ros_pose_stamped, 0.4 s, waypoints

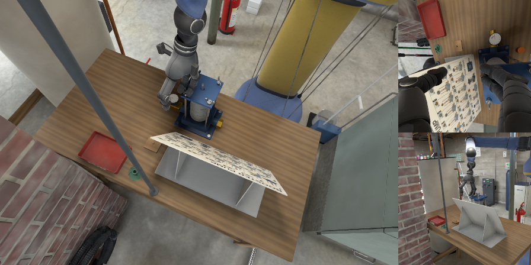R 779 -412 264, 23 -6 -97, -94 24 -24, 74, tips 0 -50 176, 15 42 178, -15 50 178. Base. Camera 1148 -216 900, -40 -11 -91, -39 92 6
pose: {position: {x: 0.7788, y: -0.4116, z: 0.2637}, orientation: {x: -0.611, y: 0.782, z: -0.095, w: 0.076}}
gripper: {position: 0.0738}
thumb: {thumb_x: 0.0000, thumb_y: -0.0503, thumb_z: 0.1765}
index: {index_x: 0.0152, index_y: 0.0420, index_z: 0.1783}
middle: {middle_x: -0.0152, middle_y: 0.0500, middle_z: 0.1776}
base: {forward: 0.0000, left: 0.0000, turn_left: 0.000}

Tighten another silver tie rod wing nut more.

pose: {position: {x: 0.7750, y: -0.4174, z: 0.2580}, orientation: {x: -0.528, y: 0.840, z: -0.107, w: 0.068}}
gripper: {position: 0.0839}
index: {index_x: 0.0152, index_y: 0.0667, index_z: 0.1779}
middle: {middle_x: -0.0152, middle_y: 0.0460, middle_z: 0.1776}
